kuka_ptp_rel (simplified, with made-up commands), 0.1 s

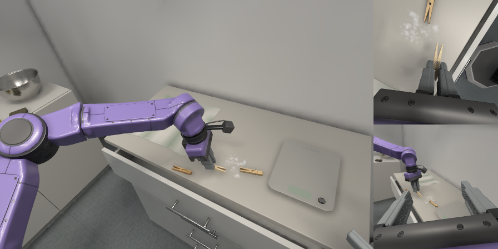R joints 147 100 58 129 -33 -40 138, 461 -225 294, 59 80 -7, 78 -54 32, 94. L joints 120 31 61 86 97 79 -49, 582 109 73, 13 -21 -97, -95 -31 -6, 12. Torso joints 632. Camera 239 -94 592, 59 46 -66, 53 -84 -11

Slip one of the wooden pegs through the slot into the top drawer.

L: PTP_REL {A1 0.28, A2 -2.25, A3 -0.19, A4 -0.12, A5 -0.02, A6 2.09, A7 -2.07}
L: GRIP(0.0)
